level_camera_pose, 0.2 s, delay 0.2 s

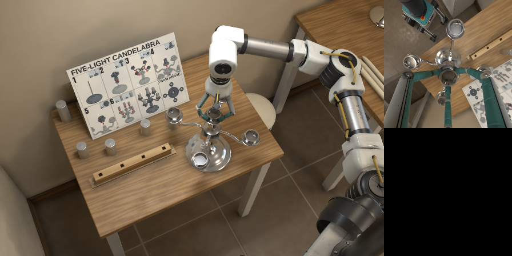R 125 1268 789, 0 100 0, -79 0 61, 42, tips 0 -25 200, 25 13 201, -25 15 200. Base. Camera 1552, 3 86 50, 100 -4 0
R531817447500600500421500561042t500500500i500500500m500500500 B500500500

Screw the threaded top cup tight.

R531817447500600499514501599025t500518493i473487490m524485490
